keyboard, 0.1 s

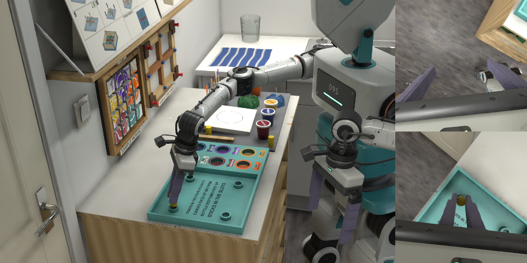R -128 895 1216, -28 96 -6, -22 0 98, 21. L 277 776 927, -9 100 -3, -33 0 95, 128. Base. Camera 953, -3 48 88, 100 6 0

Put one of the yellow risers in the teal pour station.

R> x21
